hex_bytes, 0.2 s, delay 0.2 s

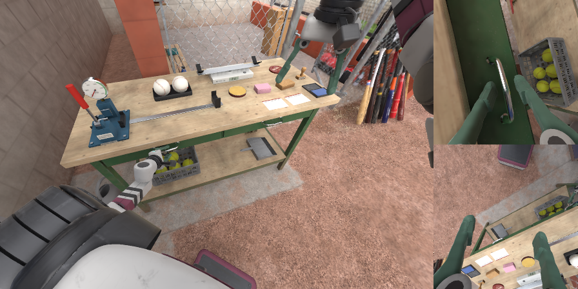R 208 190 352, 0 100 0, -90 0 45, 100. L -260 652 499, 14 50 85, 18 83 -52, 32. Camera 708, 0 77 64, 100 0 0

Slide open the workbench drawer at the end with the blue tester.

8008018008008008000008028028097EC7ED7EDFFF
